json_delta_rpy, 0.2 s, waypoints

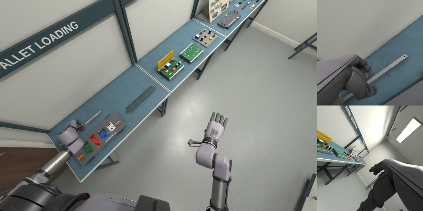R 418 -251 267, 50 -32 -80, 83 -10 55, 96, tips 15 -12 123, 26 105 124, 5 106 125, -16 106 122, -40 102 103. L 243 582 91, 1 0 -100, -51 -86 0, 30, tips 14 -25 124, 22 -69 125, 5 -70 125, -11 -40 66, -27 -37 60. Base. Camera 214 12 913, 35 8 -93, 22 -98 0

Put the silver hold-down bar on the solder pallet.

{"right": {"position": {"x": 0.4, "y": 0.1, "z": 0.3}, "rotation": {"roll": 0.1, "pitch": 0.1, "yaw": -0.2}}, "left": {"position": {"x": -3.5, "y": 46.7, "z": -19.7}, "rotation": {"roll": 0.4, "pitch": 0.1, "yaw": 0.1}, "thumb": {"thumb_x": 0.1, "thumb_y": -0.7, "thumb_z": 0.0}, "index": {"index_x": -0.1, "index_y": -0.1, "index_z": 0.0}, "middle": {"middle_x": 0.0, "middle_y": -0.1, "middle_z": 0.0}, "ring": {"ring_x": -0.2, "ring_y": -0.2, "ring_z": -0.9}, "little": {"little_x": 0.0, "little_y": 0.0, "little_z": 0.1}}, "base": {"forward": 0.4, "left": -0.2, "turn_left": 0.0}}
